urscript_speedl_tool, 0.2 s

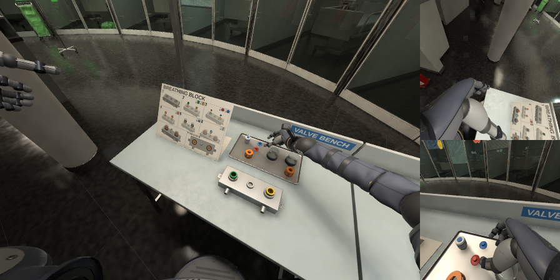R 299 580 534, -55 77 31, 50 0 87, 29, tips 15 16 125, 15 77 125, 6 43 74, -9 40 66, -21 39 59. L -364 152 311, 35 65 67, 90 -43 -6, 96, tips 15 12 123, 21 -106 124, 4 -106 125, -13 -107 122, -28 -104 102. Base. Camera 661, 0 73 68, 100 0 0

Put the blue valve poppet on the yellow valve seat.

speedl(in_tool([0.000, 0.000, 0.000, 0.00, 0.00, 0.00]), a=5) # right
rq_move(177) # right
set_thumb([0.000, 0.000, 0.000]) # right
set_index([0.000, 0.000, 0.000]) # right
set_middle([0.000, 0.000, 0.000]) # right
set_ring([0.000, 0.000, 0.000]) # right
set_little([0.000, 0.000, 0.000]) # right
speedl(in_tool([0.000, 0.000, 0.000, 0.00, 0.00, 0.00]), a=5) # left
rq_move(0) # left
set_thumb([0.000, 0.000, 0.000]) # left
set_index([0.000, 0.000, 0.000]) # left
set_middle([0.000, 0.000, 0.000]) # left
set_ring([0.000, 0.000, 0.000]) # left
set_little([0.000, 0.000, 0.000]) # left
set_base([0.000, 0.000, 0.00])
